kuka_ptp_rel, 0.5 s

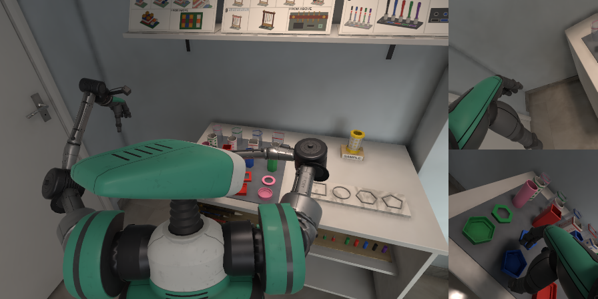R joints 119 31 -102 111 60 -80 91, 554 -31 60, -1 0 -100, 99 -11 -1, 67, tips 15 6 124, 24 86 125, 6 89 125, -10 40 66, -21 39 60. L joints 105 43 -42 73 58 -97 16, 670 328 286, 0 0 -100, -100 0 0, 96, tips 15 12 123, 21 -106 124, 4 -106 125, -13 -107 122, -28 -104 102. Torso joints 117. Base. Camera -237 -103 784, 81 2 -59, -1 -100 -5

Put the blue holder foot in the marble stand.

R: PTP_REL {A1 -0.08, A2 -0.13, A3 -1.10, A4 -0.23, A5 -0.52, A6 0.95, A7 0.48}
R: GRIP(63.4)
R: SET_thumb({thumb_x 0.0, thumb_y -2.9, thumb_z 0.1})
R: SET_index({index_x 0.0, index_y 1.8, index_z 0.1})
R: SET_middle({middle_x -0.3, middle_y -1.9, middle_z 0.0})
R: SET_ring({ring_x 0.1, ring_y 0.1, ring_z 1.0})
L: PTP_REL {A1 0.02, A2 -0.06, A3 -0.03, A4 -0.11, A5 -0.03, A6 0.03, A7 -0.03}
